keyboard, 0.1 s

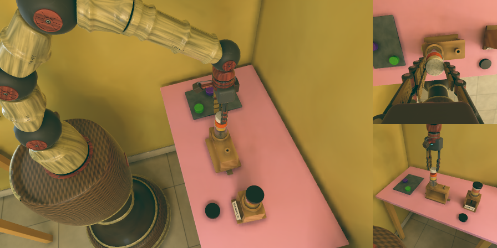R 56 782 522, -1 100 -1, 18 -1 -98, 40. Base. Camera 1035, -8 85 53, 100 9 0

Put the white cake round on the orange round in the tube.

> a1 f6 s1 x1
